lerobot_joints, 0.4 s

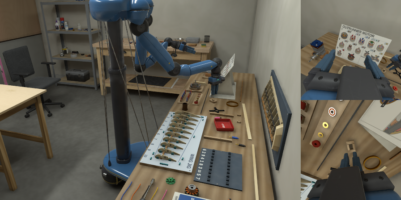R joints -19 32 66 0 -99 -104, 596 -39 79, 0 0 -100, 84 55 0, 14. L joints 33 -15 144 34 -66 -28, 467 328 311, 94 0 -34, 0 -100 0, 94. Torso joints 732. Base. Camera 250 -1740 752, -7 92 -40, 100 7 -2
{"right_j1.pos": -19.1, "right_j2.pos": 32.4, "right_j3.pos": 66.5, "right_j4.pos": -0.2, "right_j5.pos": -98.7, "right_j6.pos": -104.1, "right_grip.pos": 15, "left_j1.pos": 32.9, "left_j2.pos": -15.2, "left_j3.pos": 144.0, "left_j4.pos": 34.1, "left_j5.pos": -66.3, "left_j6.pos": -27.6, "left_grip.pos": 100, "t1.pos": 732.0, "forward.pos": 0.0, "left.pos": 0.0, "turn_left.pos": 0.0}

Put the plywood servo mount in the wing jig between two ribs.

{"right_j1.pos": -19.0, "right_j2.pos": 32.3, "right_j3.pos": 66.7, "right_j4.pos": -0.1, "right_j5.pos": -98.8, "right_j6.pos": -104.2, "right_grip.pos": 15, "left_j1.pos": 32.7, "left_j2.pos": -15.4, "left_j3.pos": 144.2, "left_j4.pos": 33.8, "left_j5.pos": -66.2, "left_j6.pos": -27.5, "left_grip.pos": 100, "t1.pos": 732.0, "forward.pos": 0.2, "left.pos": 0.6, "turn_left.pos": 0.0}
